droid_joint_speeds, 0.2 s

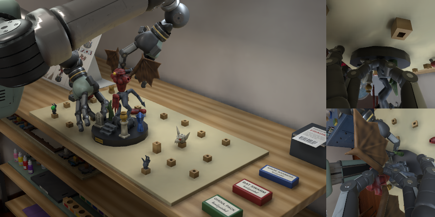R joints 108 3 -120 57 -73 75 157, 527 31 218, -56 43 -71, 77 -5 -63, 6, tips 0 -12 144, 23 78 145, 0 11 146, -23 85 142. L joints 92 55 -116 118 -30 4 -24, 470 89 49, 11 -64 -76, 99 14 2, 0, tips 0 5 142, 23 -78 145, 0 -5 145, -23 -78 145. Torso joints 712. Base. Camera -264 -1044 638, 61 69 -39, 75 -66 0

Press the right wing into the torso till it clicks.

[0.00, 0.01, 0.02, 0.01, -0.01, -0.02, 0.00, 0.96, 0.000, -0.045, 0.015, 0.000, 0.000, 0.000, 0.000, 0.067, 0.022, 0.000, 0.000, 0.000, 0.06, 0.02, 0.04, 0.04, -0.06, 0.02, 0.05, 1.00, 0.000, 0.000, 0.000, 0.000, 0.000, 0.000, 0.000, 0.000, 0.000, 0.000, 0.000, 0.000, 0.000, 0.000, 0.000, 0.00]
